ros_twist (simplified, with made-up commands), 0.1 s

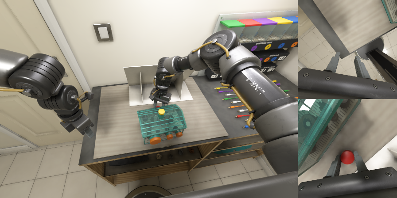R 577 -141 849, -15 10 -98, 58 82 0, 37. L 401 201 994, 0 0 -100, -71 -70 -1, 42. Base. Head -9 49. Camera 128 -12 1464, 65 -10 -75, -15 -99 0

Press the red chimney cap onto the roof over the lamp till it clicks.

right_twist: {linear: {x: 0.003, y: -0.001, z: -0.002}, angular: {x: 0.00, y: 0.00, z: 0.00}}
right_gripper: {position: 0.000}
left_twist: {linear: {x: 0.000, y: 0.000, z: 0.000}, angular: {x: 0.00, y: 0.00, z: 0.00}}
left_gripper: {position: 0.042}
cmd_vel: {linear: {x: 0.000, y: 0.000}, angular: {z: 0.00}}
head: {pan: 0.00, tilt: 0.00}
